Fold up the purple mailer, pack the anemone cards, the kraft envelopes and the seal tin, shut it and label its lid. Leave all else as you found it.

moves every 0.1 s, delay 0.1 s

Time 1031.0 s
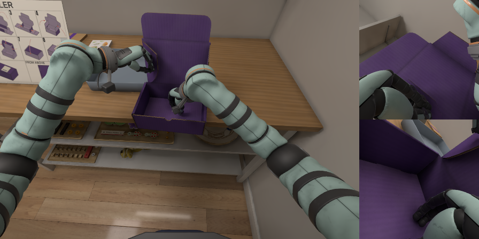C552 R498608344500600500446500584031t513518605i517562605m503561605e567593286 L476573354544582536436557448000t512466604i518459605m504460604e404588280 E500540

L474501491504508494500e489511482
L475500497503507494500
Rt505500500i500500501 L482499501502505496500
Ri501500501 L492499501501503498500
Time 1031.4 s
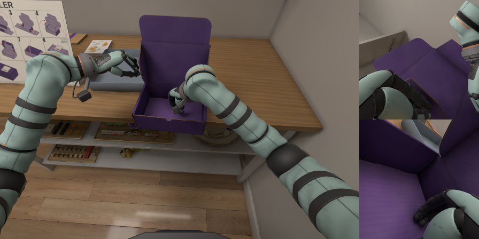C552 R498608344500600500446500584031t513518605i517562605m503561605e567593286 L466573351555576535437565458000t512466604i518459605m504459605e399592272 E500540

hold
hold
Rt504501500
Rt503501500
L500500500
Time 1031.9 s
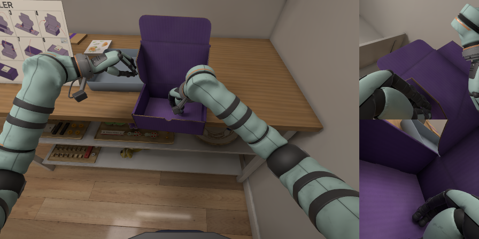C552 R498608344500600500446499584031t514517604i518561606m503561605e567593286 L465573351556575535436566460000t512466604i518459605m504459605e398592272 E500540

L499501500
hold
hold
Rt502501500 L500499500500500501500
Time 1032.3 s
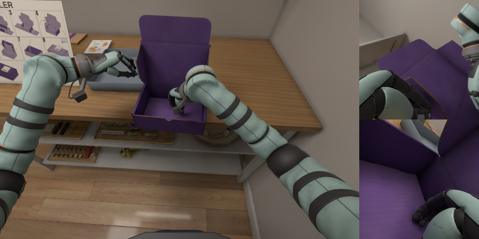C552 R498608344499600501446499584031t514517604i518561606m503561605e567593286 L465574351556575535437566460000t512466604i518459605m504459605e398592272 E500540

Ri500501500
R500505499 L499499499
R500497498t502501501 L490499494497499504500t501501500i500497501m500495501
R501486497500501500500 L482498487494497509500t500510500i500488501m500486501
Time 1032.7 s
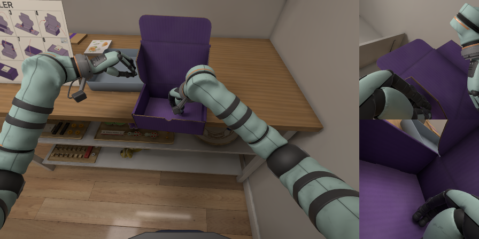C552 R498608344500600500446500584031t514517604i517561605m503561605e567593286 L464574350555576534435565459000t512466604i518458605m504459605e398592271 E500540

R504470492502504501500t499500500i501500500 L482497480492495511500t500515500i501482501m500483501
R507460484504507502500 L487497476491492512500t500514500i499484499m500485500
R510457478506509503500t498500499i500499499 L496498475491490511500i499490499
R513458475506510503500i499499500 L505499476491488510500
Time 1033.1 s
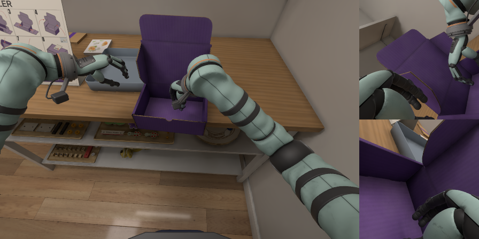C552 R500595339498600505452495588031t514518605i518561605m503561605e569590287 L457574341538588529431548446025t512480605i518442606m504442605e387583267 E500540

R516468469506512503500e506500499 L511501477491487509500
R518480462506514503500e506506495 L513502478492486507500t500501500
R519490458506516502500e510506494 L517504477493485506500
R518498460505515501500e518495499 L521507476493485506500
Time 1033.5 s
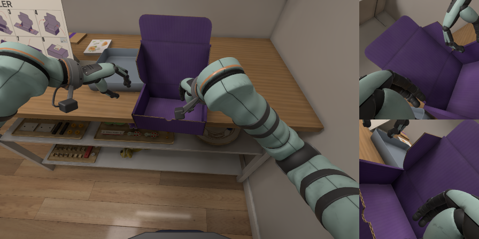C552 R507583325495599516471484594030t513518604i517561606m503561605e572590286 L460575332521595524439532427030t513482604i517439605m504439605e382573266 E500540

R512510475503509500500e517499496 L525514477493484505500
R505521493501504500500e510511490 L526520479495484503500
R501523501 L520524488497490502500
R500519503 L512526497498496501500
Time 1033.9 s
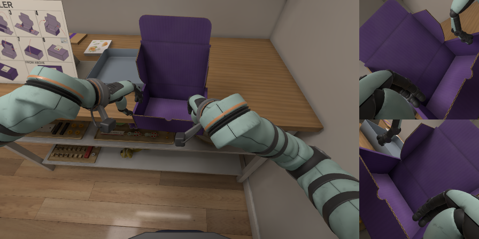C552 R510589318496598521482479596030t513518604i517561606m503561605e578592284 L470583323510598520456522413030t513482604i517439605m504439605e387570275 E500540

R499515502 L505524501499498500500
R500512501 L502519502
R500507500 L502516502
L502514502e504515495
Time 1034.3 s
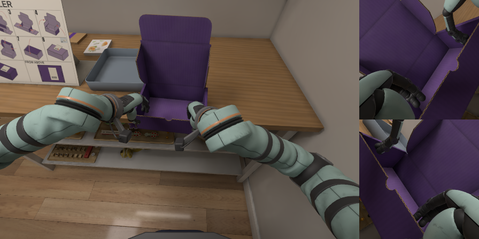C552 R510596319496598521482479596030t513518604i517561606m503561605e580595281 L472593323509598519458521412030t513482604i517439605m504439605e390577275 E500540

L501508501
L501502499
hold
hold
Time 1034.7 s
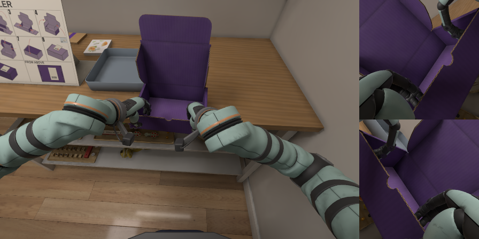C552 R510596319496598521482479596030t513518604i517561606m503561605e581595280 L472597324509598519458521412030t513482604i517439605m504439605e391581273 E500540

hold
hold
R501498498 L501498499
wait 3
Rt499504500i500494500m500495500 L500498499t500495500i500504500m500505500
hold
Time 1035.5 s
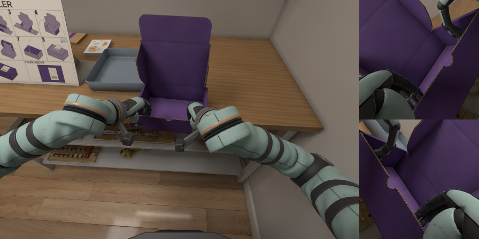C552 R510596319496598521482479596030t513518604i517561606m503561605e581595280 L472596324509598519458521412030t513482604i517439605m504439605e391581273 E500540

Ri500494500m500495500 Lt500495500i500504500m500505500
Rt500504500i500494500m500495500 Lt500496500i500505500m500505500
Ri500494500m500495500 Lt500496500m500505500
Rt500504500i500494499m500495500 Lt500496500i500505500m500505500
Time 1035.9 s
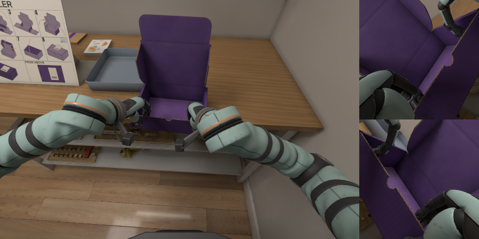C552 R510596319496598521482479596020t512522604i517553606m503555605e581595280 L472596324509598519458521412019t513477604i517444605m504445605e391581273 E500540

Rt500504500i500493499m500495500 Lt500496500i500505500m500505500
Rt500504500m500495500 Lt500496500i500505500m500505500
Rt500504500i500496500m500495500 Lt500496500i500505500m500505500
Rt500504500i500496500m500495500 Lt500496500i500505500m500506500
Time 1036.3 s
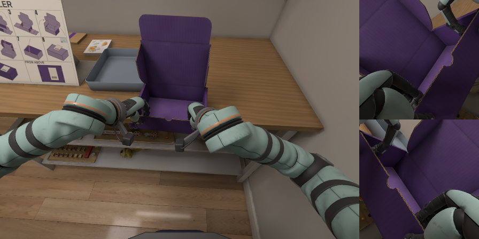C552 R510596319496598521482479596008t513527604i517546605m503549605e581595280 L472596324509598519458521412009t513472604i517450605m504451606e391581273 E500540

Rt500504500m500495500 Lt500495500i500505500m500505500
Rt500501500i500499500m501500500 Lt500501500i500506500
Rt500506498i500496498m500499499 Lt500496499i500503499m500501499
Rt501512495i500492496m500498498 Lt501490496i500506497m500502498
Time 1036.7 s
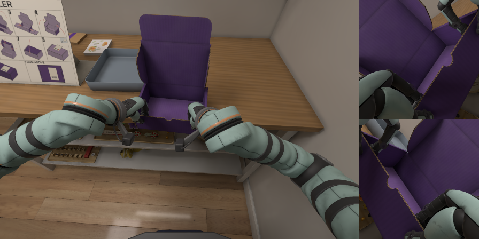C552 R510596319496598521482479596003t513529605i517544606m503544605e581595280 L472596324509598519458521412001t513470605i518454606m504457606e391581273 E500540

Rt501516494i499490495m500496498 Lt501484494i499507496m500503498
Rt501514494 Lt501489496i499506497m500502499
R500498498t501513495i499488495 Lt501489497i499508497m500503499
Rm500498499 Li500508497
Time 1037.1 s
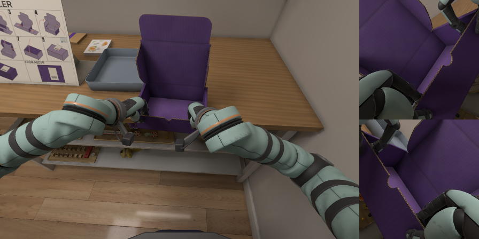C552 R510596319496598521482479596000t513532603i517544605m503542604e581595280 L472596324509598519458521412000t513467604i517455605m503458605e391581273 E500540

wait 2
Lt501488495i500509496
Lt501486494i499510496m501504498
Lt501484494
Lt501485494
R500498499
